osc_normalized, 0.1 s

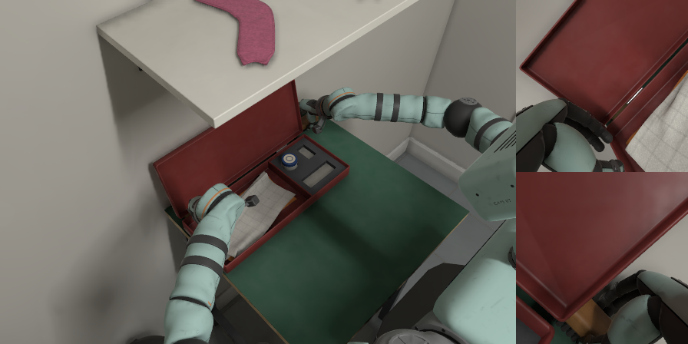R 731 -224 28, 21 -2 -98, 98 -7 21, 29, tips 13 18 105, 17 59 105, 3 60 105. L 603 229 100, 0 0 -100, -100 -1 0, 20, tips 13 -23 104, 18 -56 105, 3 -56 105. Base. Camera 110 470 919, 49 -40 -77, -67 -74 -4

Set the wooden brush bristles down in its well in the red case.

[-0.008, -0.042, 0.029, 0.000, 0.000, 0.000, 0.65, 0.000, 0.000, 0.000, 0.000, 0.000, 0.000, 0.000, 0.000, 0.000, 0.000, 0.000, 0.000, 0.000, 0.000, 0.000, 0.49, 0.000, 0.000, 0.000, 0.000, 0.000, 0.000, 0.000, 0.000, 0.000, 0.000, 0.000, 0.000]
